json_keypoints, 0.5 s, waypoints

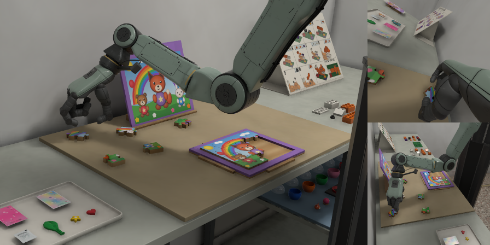R 632 -139 60, -1 2 -100, 86 51 0, 30, tips 21 22 129, 22 90 131, 8 52 89, -13 48 80. Base. Camera 238 1184 585, 9 -93 -35, -99 -12 6
{"arm": {"points": [633.7, -141.4, 179.7, 610.5, -151.4, 59.8, 653.8, -126.0, 59.8], "thumb": [21.5, 22.2, 129.2], "index": [22.1, 90.5, 131.1], "middle": [8.1, 52.5, 89.2], "ring": [-13.4, 48.2, 79.8]}, "base": [0.0, 0.0, 0.000]}

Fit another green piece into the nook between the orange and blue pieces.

{"arm": {"points": [666.1, -175.0, 162.9, 641.4, -176.8, 42.9, 691.4, -172.0, 43.0], "thumb": [21.8, 21.7, 129.7], "index": [22.1, 90.5, 131.0], "middle": [8.1, 52.5, 89.3], "ring": [-13.4, 48.1, 79.8]}, "base": [0.0, 0.0, -0.001]}
